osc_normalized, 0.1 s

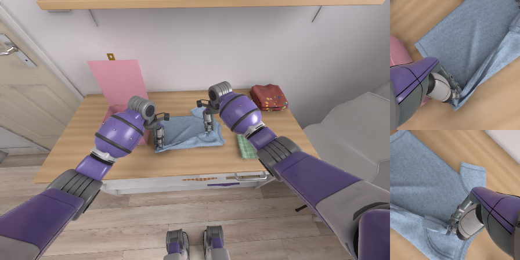R 531 -104 770, -50 1 -87, 86 13 -49, 0, tips 15 35 122, 21 46 124, 5 44 124, -13 47 122. L 461 127 768, -57 1 -82, -82 6 57, 0, tips 12 -44 124, 21 -49 125, 2 -50 127, -12 -47 121. Base. Head -5 55. Camera 156 -6 1308, 57 -5 -82, -9 -100 0

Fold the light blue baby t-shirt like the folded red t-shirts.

[0.000, 0.000, 0.000, 0.000, 0.000, 0.000, 1.00, -0.010, -0.052, 0.037, 0.010, 0.060, 0.032, -0.002, 0.042, 0.015, -0.003, 0.028, 0.003, 0.000, 0.000, 0.000, 0.000, 0.000, 0.000, 1.00, -0.012, 0.069, 0.050, 0.007, -0.058, 0.032, -0.005, -0.045, 0.018, -0.005, -0.033, 0.007, 0.000, 0.000, 0.000, 0.000, 0.000]
